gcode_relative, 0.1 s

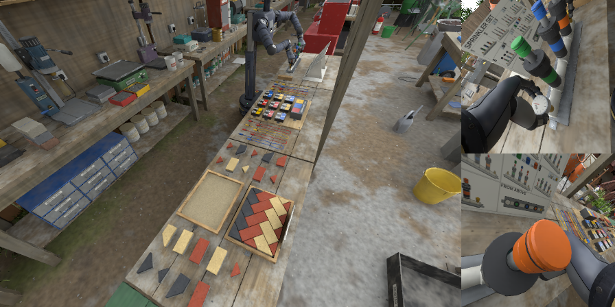R 440 -190 78, 0 0 -100, 77 -64 -1, 21, tips 17 28 124, 24 64 125, 6 64 125, -10 43 56, -22 42 50. L 439 190 95, 1 0 -100, -67 74 0, 39, tips 16 -18 124, 24 -73 125, 6 -72 125, -10 -43 56, -22 -42 51. Base. Camera 876 -2416 959, -35 60 -72, 89 45 -5

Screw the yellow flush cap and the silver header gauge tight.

T1 G91 G1 X-0.3 Y-0.2 Z-0.4 A0.1 B0.0 C5.7 S23.5
T1 M100 (thumb) 0.0 -2.2 0.0
T1 M100 (index) 0.1 2.0 0.0
T1 M100 (middle) 0.0 2.1 0.1
T2 G91 G1 X-0.2 Y-0.7 Z-0.3 A0.2 B0.0 C5.4 S41.1
T2 M100 (thumb) 0.0 1.9 0.1
T2 M100 (index) 0.0 -2.3 0.1
T2 M100 (middle) 0.0 -2.1 0.1
